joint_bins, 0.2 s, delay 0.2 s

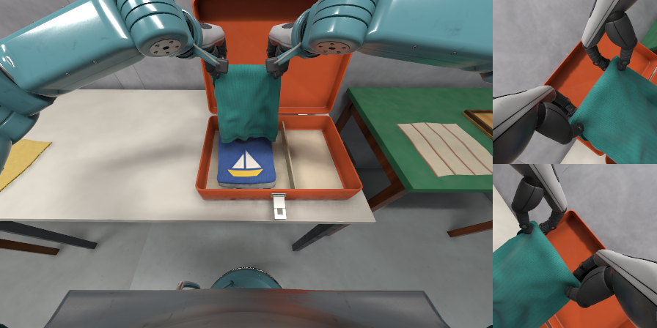R joints 115 33 -90 110 48 -71 67, 604 -73 290, 38 1 -92, 89 28 37, 5, tips 17 40 122, 20 60 125, 4 60 125. L joints 101 31 -73 110 42 -80 58, 604 72 289, 38 0 -92, -89 28 -37, 4, tips 15 -40 122, 21 -59 124, 4 -60 124. Torso joints 229. Base. Head 0 54. Camera 174 0 492, 58 0 -81, 0 -100 0

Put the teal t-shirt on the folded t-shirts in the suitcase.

123 126 126 124 118 133 129 0 128 128 128 128 128 128 128 128 128 123 128 126 125 120 136 129 0 128 128 128 128 128 128 128 128 128 128 128 128 128 128 128
